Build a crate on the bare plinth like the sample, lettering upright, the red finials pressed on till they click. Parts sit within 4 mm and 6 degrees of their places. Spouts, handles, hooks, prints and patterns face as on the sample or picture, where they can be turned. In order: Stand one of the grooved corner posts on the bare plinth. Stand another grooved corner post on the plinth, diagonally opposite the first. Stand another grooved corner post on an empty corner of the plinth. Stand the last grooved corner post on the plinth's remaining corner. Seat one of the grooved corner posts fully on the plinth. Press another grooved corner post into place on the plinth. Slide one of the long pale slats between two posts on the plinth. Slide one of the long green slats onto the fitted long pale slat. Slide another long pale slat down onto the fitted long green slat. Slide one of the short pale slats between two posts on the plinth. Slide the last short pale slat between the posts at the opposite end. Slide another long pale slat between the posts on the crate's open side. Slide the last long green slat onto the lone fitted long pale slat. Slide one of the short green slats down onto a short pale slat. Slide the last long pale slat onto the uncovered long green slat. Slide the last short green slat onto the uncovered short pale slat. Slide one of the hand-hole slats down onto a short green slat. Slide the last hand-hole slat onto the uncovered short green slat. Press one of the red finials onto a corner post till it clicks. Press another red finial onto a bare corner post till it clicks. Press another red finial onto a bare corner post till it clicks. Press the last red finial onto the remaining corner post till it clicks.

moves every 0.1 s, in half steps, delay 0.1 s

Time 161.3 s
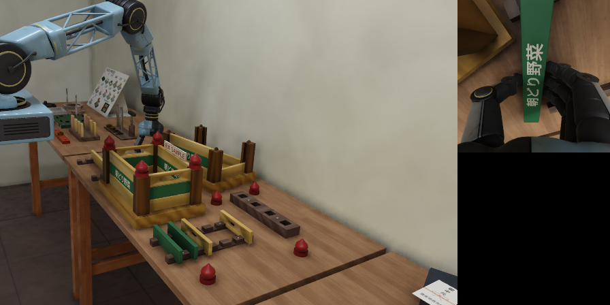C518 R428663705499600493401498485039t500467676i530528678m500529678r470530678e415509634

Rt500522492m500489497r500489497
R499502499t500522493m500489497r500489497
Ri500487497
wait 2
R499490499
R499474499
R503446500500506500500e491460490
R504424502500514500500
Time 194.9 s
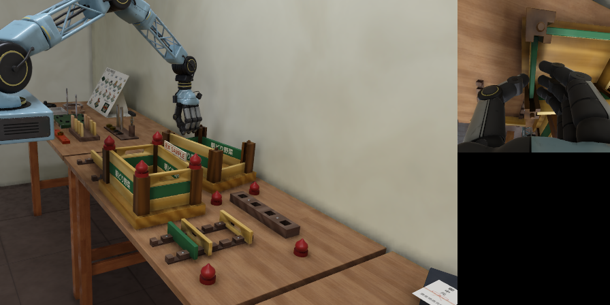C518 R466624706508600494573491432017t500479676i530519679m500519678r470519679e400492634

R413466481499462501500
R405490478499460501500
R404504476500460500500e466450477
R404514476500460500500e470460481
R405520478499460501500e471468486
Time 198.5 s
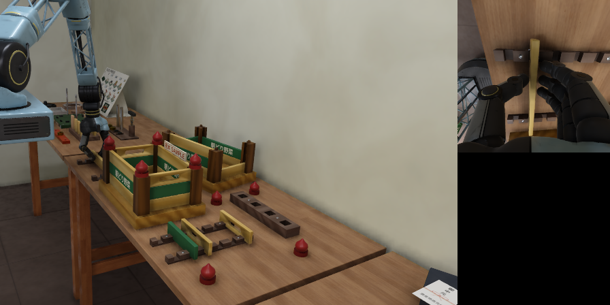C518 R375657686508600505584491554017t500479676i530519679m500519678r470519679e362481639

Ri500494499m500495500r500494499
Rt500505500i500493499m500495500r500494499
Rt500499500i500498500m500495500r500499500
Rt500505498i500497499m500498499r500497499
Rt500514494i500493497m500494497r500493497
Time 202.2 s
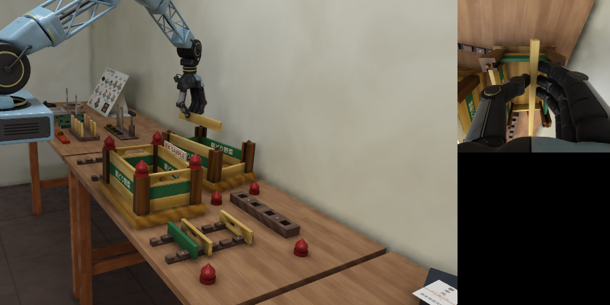C518 R475608706507600506573491568007t500483675i530513678m500513678r470513678e420481614

R609502499
R598510498501498499500
R570522497
R538528498
R513528499
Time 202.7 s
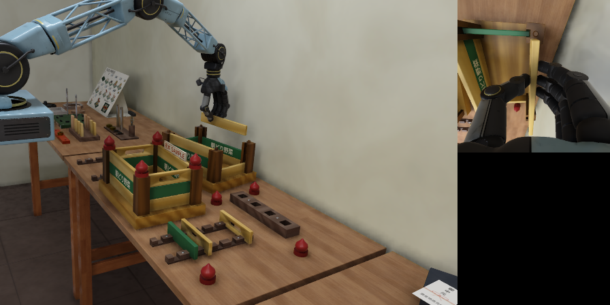C518 R498610706507600506571491570007t500483675i530513678m500513678r470513678e432496614

R503520500
hold
hold
hold
hold
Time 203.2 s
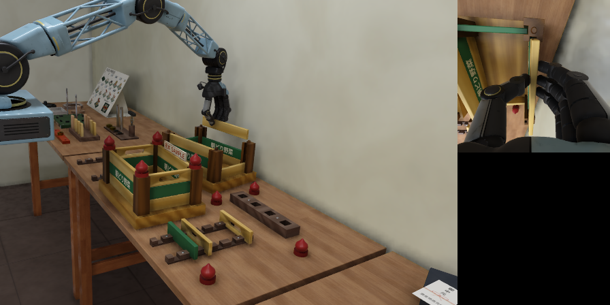C518 R499614706507599507571490570007t500483675i530513678m500513678r470513678e433499615

R500506500499500499500
R501514501
R500528500
R501534499
R500524500
hold
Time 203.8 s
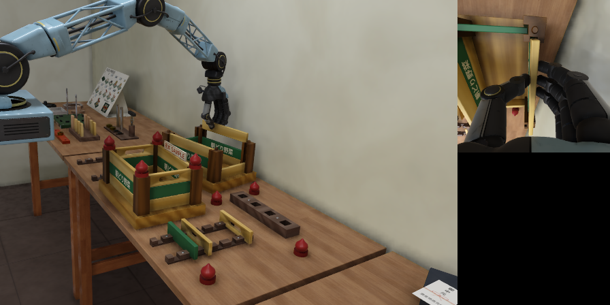C518 R500620706508600506571490570007t500483675i530513678m500513678r470513678e433502616

R500498500
hold
hold
hold
R500510500
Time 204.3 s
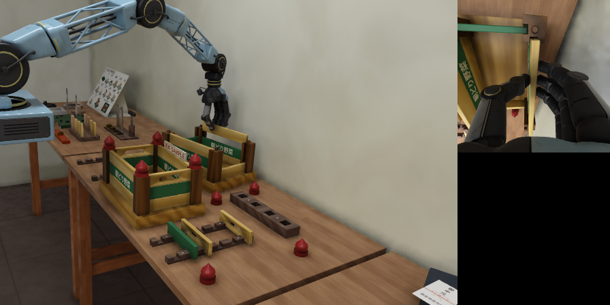C518 R500620706508599506571490570007t500483675i530513678m500513678r470513678e433502616

R500522500e511516501
R500534500e511522503
R500536500
R500528500
R500520500500500500500t500518492i500491497m500491496r500490496
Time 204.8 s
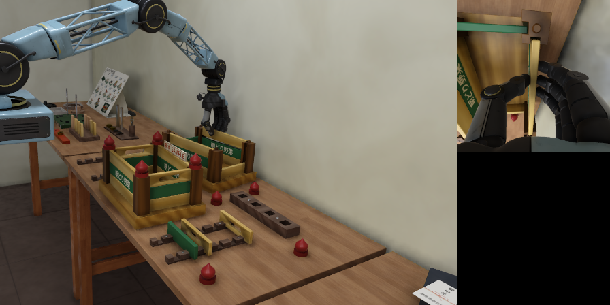C518 R500627706508600506571490570007t500483675i530513678m500513678r470513678e435506617

Rt500506498i500497499m500497499r500496499
Rt500499500i500501500m500501500r500501500
hold
Rt500499500i500501500m500501500r500501500
Rm500501500r500501500
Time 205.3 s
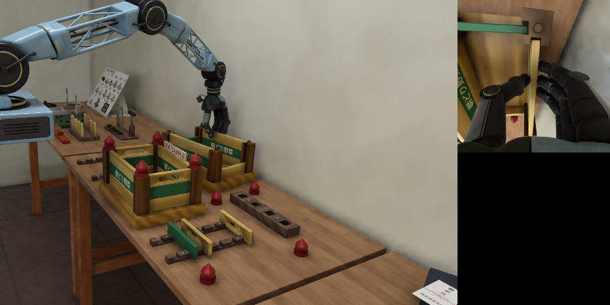C518 R500628706508600506571490570010t500481676i530515678m500515678r470515678e435507617

Rt500497500i500503500m500503500r500503500
Rr500503500
Rt500497500
Rt500499500i500503500m500502500r500502500
Ri500502500
hold
Rm500501500
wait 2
R500488500
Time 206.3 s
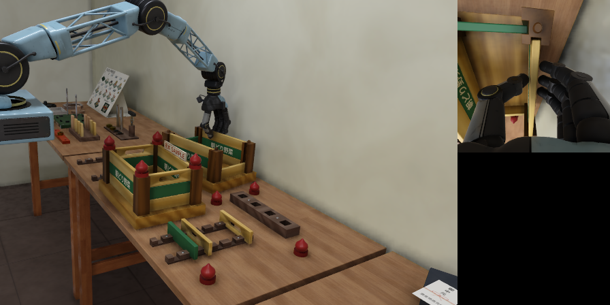C518 R500628706508600506571490570018t500478676i530519678m500519678r470519678e435508617

R500472497
R499448487
R500434470
R502436439
R503450411499502501500
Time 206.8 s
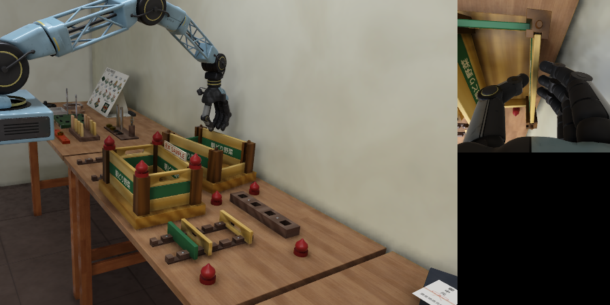C518 R500618702508599506571490570018t500478676i530519678m500519678r470519678e434500614

R504462391
R505470388499504501500
R503476387
R502480385499504501500
R500482384
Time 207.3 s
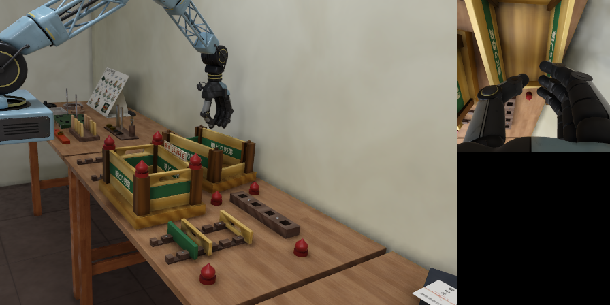C518 R500609675508599506572490568018t500478676i530519678m500519678r470519678e433479598

R499484385499504501500
R498486387
R498488387499504501500
R496490385e495456429
R493490385500504503500
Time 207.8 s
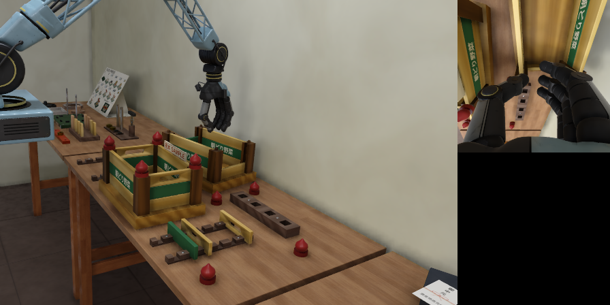C518 R500606645508599505575490566018t500478676i530519678m500519678r470519678e431464580

R493492385500504503500
R493492385499504501500
R492492386
R489492386499504501500
R489494386
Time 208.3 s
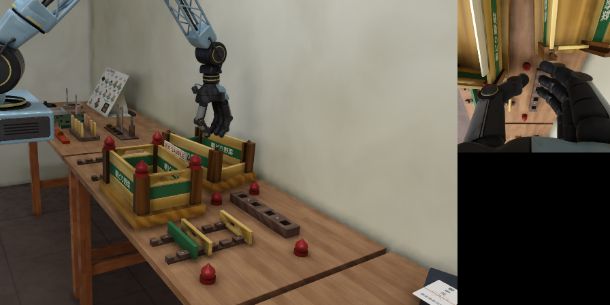C518 R497604616508600505576490564018t500478676i530519678m500519678r470519678e428454563

R488496385499504501500
R486500386
R483502386500504500500
R485504387500504500500
R483508386499504501500
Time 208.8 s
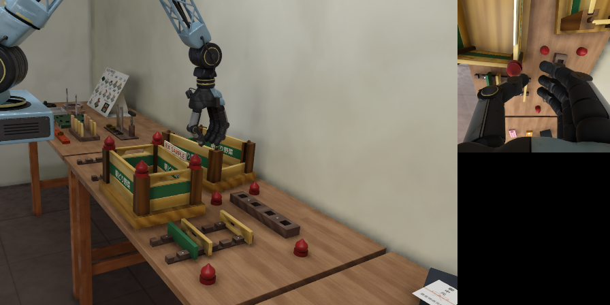C518 R494603586508600505579490561018t500478676i530519678m500519678r470519678e424446548

R482512387
R480516388499504501500
R479520390
R479526390500504500500
R479534393500504500500
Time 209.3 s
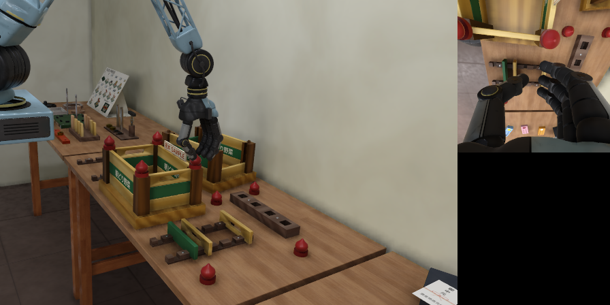C518 R488608554508600505580491559018t500478676i530519678m500519678r470519678e421444531

R479542395
R478554404499504501500
R478566410
R480578421499504501500
R484588434500504500500
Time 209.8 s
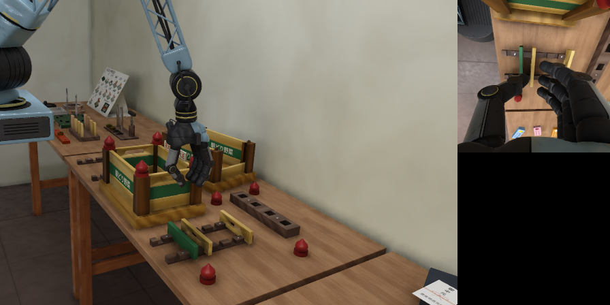C518 R482621532507600505582491557018t500478676i530519678m500519678r470519678e425448520

R488596454
R490598468
R495582483
R497560494499502499500
R500536500
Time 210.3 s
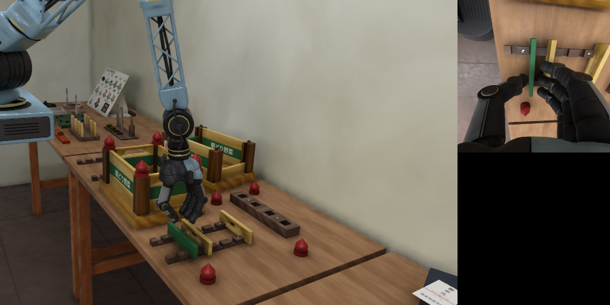C518 R480644522507600505583491555018t500478676i530519678m500519678r470519678e441463513

R500520503
R500510500
hold
hold
hold
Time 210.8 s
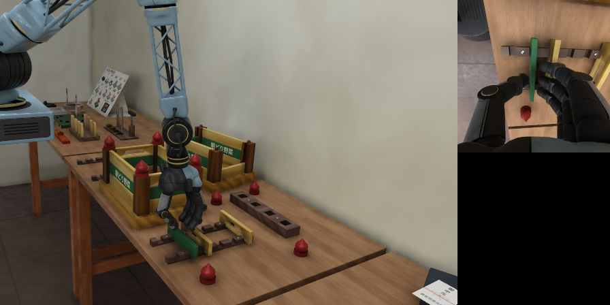C518 R480648522508600504583491555018t500478676i530519678m500519678r470519678e446467515

R500510500
R501522501
R501534501
R501536501
R500528500
R499518501
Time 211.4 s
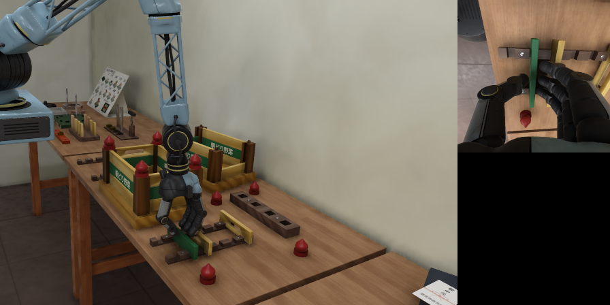C518 R480654523507600504583491555018t500478676i530519678m500519678r470519678e450472515

R500508500
hold
hold
Rt500502500i500498500m500498500r500497500
Rt500505500i500495500m500495500r500494500
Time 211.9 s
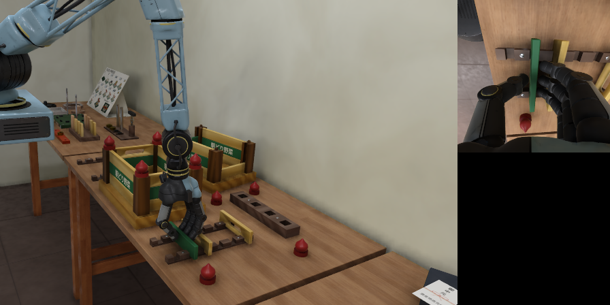C518 R480656523508600504583491555018t500478676i530519678m500519678r470519678e451474516

Ri500495500
Rt500505500i500494500m500495500r500494500
Rt500500499i500494500m500495500r500499500
Rt500501499i500499499m500499499r500498499
Rt500510496i500495498m500496498r500494497
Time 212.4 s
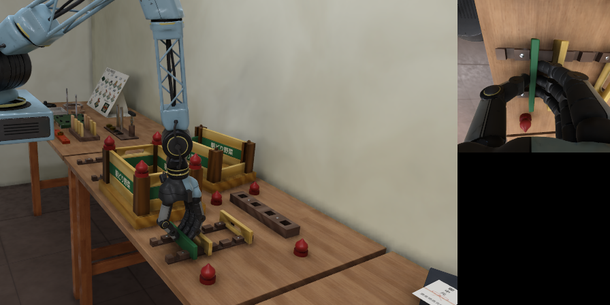C518 R480656523508600504583491555010t500480676i530513679m500514678r470514679e451474516

Rt500520491i500492496m500492496r500489495
Rt500526488i500488495m500489496r500487495
Rr500487495
Rm500488495
Rt500523489i500487494
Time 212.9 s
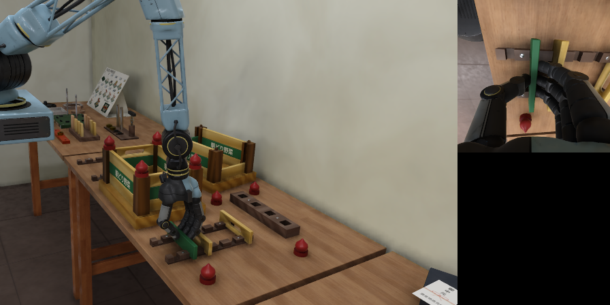C518 R480656523508600504583491555007t500483675i530514678m500514678r470513678e451474516

Rr500486494
R500498500
R500486500
R500470500
R503440503
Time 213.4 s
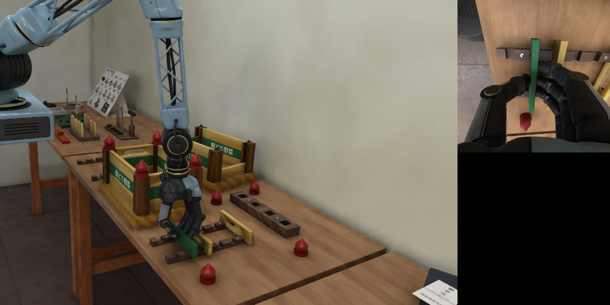C518 R480655523508600504583491555007t500483675i530514678m500513678r470513678e451474516

R507416510500504500500
R523402528500510500500
R536406546501518501500
R550418565501524501500
R555432577500530500500
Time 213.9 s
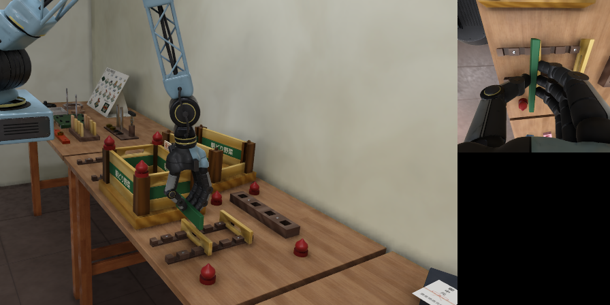C518 R486633529508600504588491547007t500483675i530514678m500513678r470513678e438458519

R559442584499534501500
R560450591500534500500
R560460594500534500500e496498576
R557466597500534500500
R554470602500532500500
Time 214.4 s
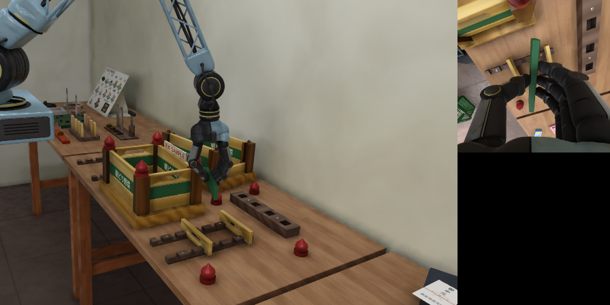C518 R501620551509600501598491519007t500483675i530514678m500513678r470513678e434453538

R550474606499532499500
R545476607499534499500
R541480608501534499500
R540482610501532499500
R535484611499532499500
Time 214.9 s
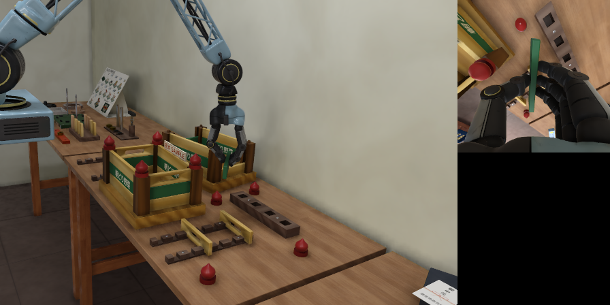C518 R513614579509600499599491489007t500483675i530514678m500513678r470513678e433457560

R529484613499534499500
R524486616499534499500
R522486614501534499500
R518488616501532499500
R514488617499532499500
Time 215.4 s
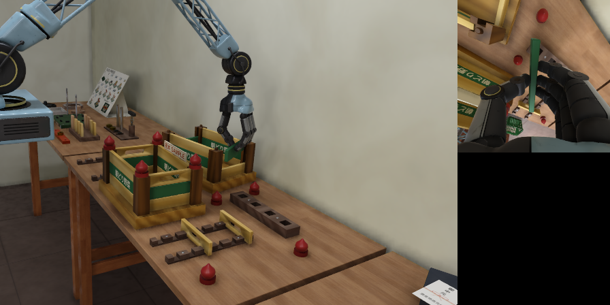C518 R521609611508600496590491457007t500483675i530514678m500513678r470513678e431466585

R506488618499534499500
R504490618500534500500
R500492616501532499500
R497498613501526499500
R493502606499520499500
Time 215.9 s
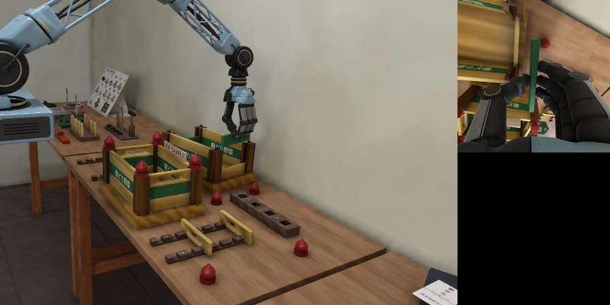C518 R522607638507600494576490435007t500483675i530514678m500513678r470513678e429475600

R494516578500512500500
R498528545501506499500
R499528514501502499500
R500520503
hold
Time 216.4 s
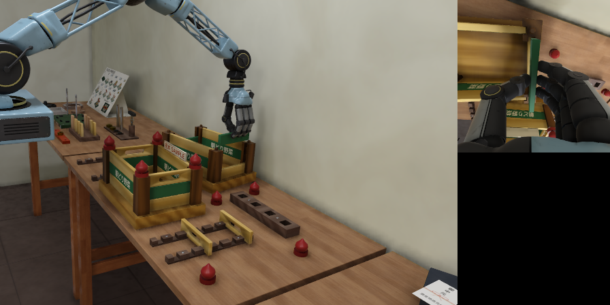C518 R521612653507599493570490429007t500483675i530514678m500513678r470513678e428485610

hold
hold
hold
R500506500501498501500
R500514500
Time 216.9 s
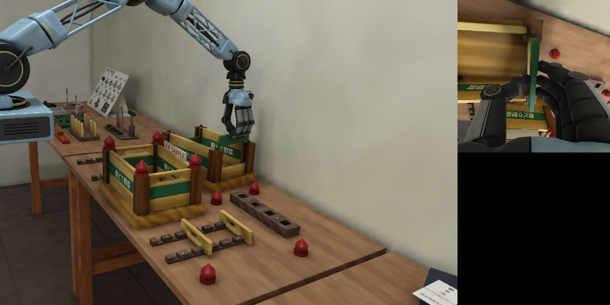C518 R521613653507600493570490430007t500483675i530514678m500513678r470513678e428486610

R500526500
R500532500
R500524500
hold
hold
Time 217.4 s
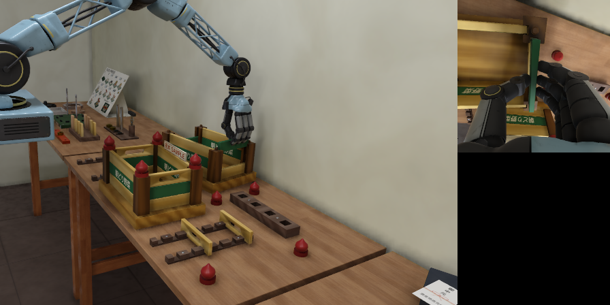C518 R521619653506600493571491430007t500483675i530513678m500513678r470513678e430489611

R499498499
R499502499
R500512500
R500528500
R499554501
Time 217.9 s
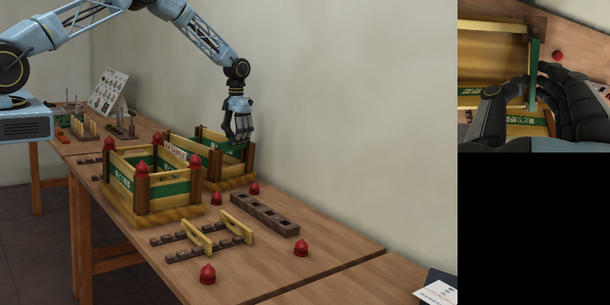C518 R521620653506600493571491430007t500483675i530513678m500513678r470513678e430489611

R499572501
R499572501
R501556501
R500536500
R499522499t500517493i500490496m500491496r500489496
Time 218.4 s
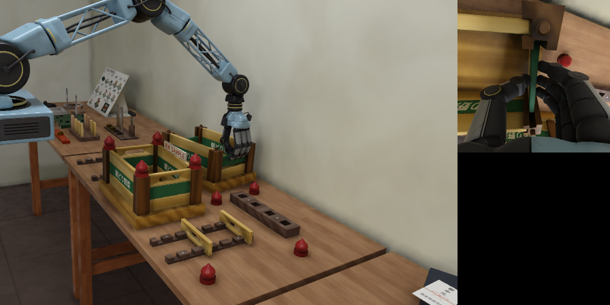C518 R521636653506600493571491430007t500483675i530513678m500513678r470513678e434499614

Rt500506498i500497499m500497499r500496499
R500504500t500499500i500501500m500501500r500501500
hold
Rt500499500i500501500m500501500r500501500
hold
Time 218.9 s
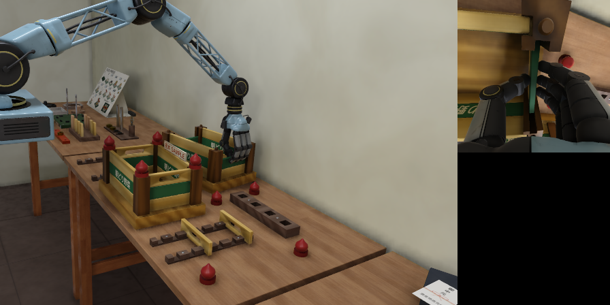C518 R521638653506600493571491430010t500481675i530515678m500515678r470515678e434500614

hold
hold
R500486500t500498500i500502500m500502500r500503500
R500472497t500497499r500503499
R503454489500498500500
R506450473500494500500t500499500i500502500m500502500r500503500
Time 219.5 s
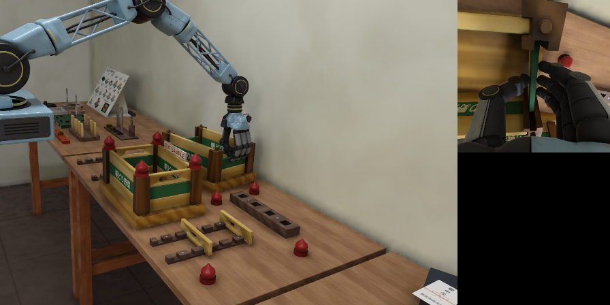C518 R521635653507600493571491430013t500480675i530517678m500517678r470517678e434498614

R514460447500488500500m500502500
R518478422500480500500
R522492408501470501500i500501500
R519500402501462501500
R517506402500460500500e534468427
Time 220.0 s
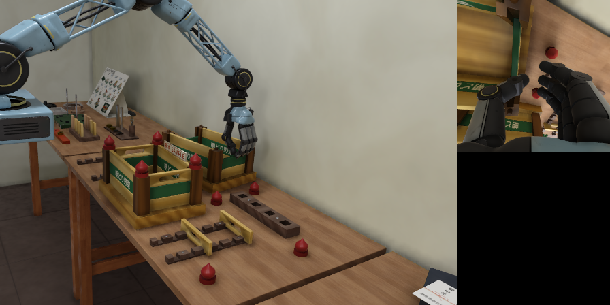C518 R525627638507600495580491441017t500479675i530519678m500519678r470519678e436488604

R512508403500460500500
R512510403500460500500
R509512403500462500500
R505514401499462501500
R502516401499460501500
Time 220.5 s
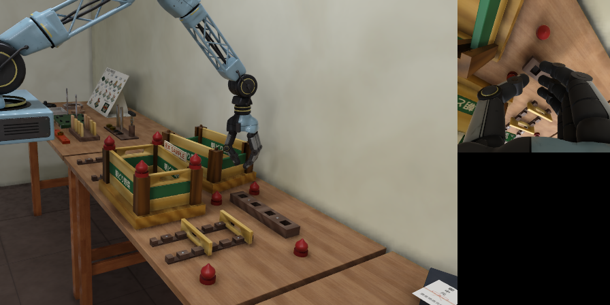C518 R528630613509600498596491473017t500479675i530519678m500519678r470519678e444481585

R501514402500460500500
R498514402500460500500
R494516403500460500500
R494518403501460501500
R491518403501462501500
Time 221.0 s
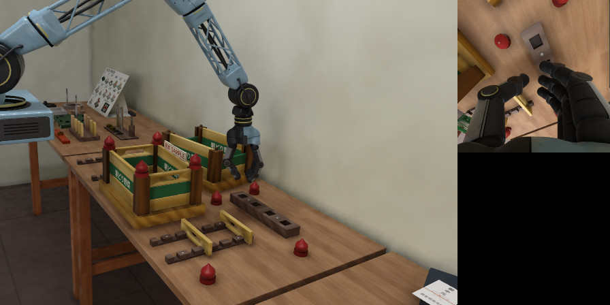C518 R527634588509600500599491508017t500479675i530519678m500519678r470519678e450477565

R488518403500462500500
R484520404500460500500
R482522406500462500500
R482526406500466500500
R482528414500472500500
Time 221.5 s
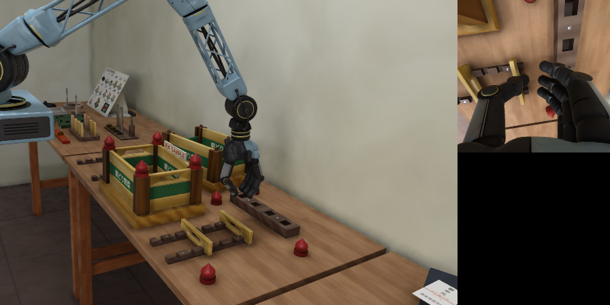C518 R524639563508600503590491542017t500479675i530519678m500519678r470519678e454476542

R482532435500482500500
R488534460500492500500
R492530483
R499522496
hold
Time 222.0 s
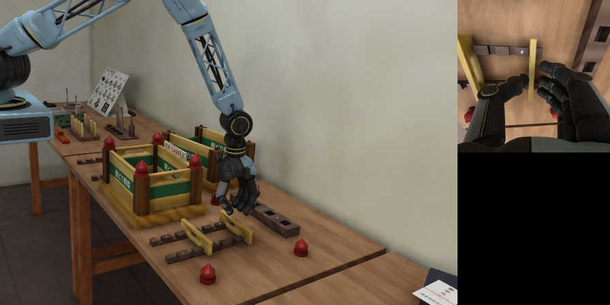C518 R520647549508600504583491555017t500479675i530519678m500519678r470519678e456480530

R500502500
hold
hold
R501512499
R501524499
R501536499
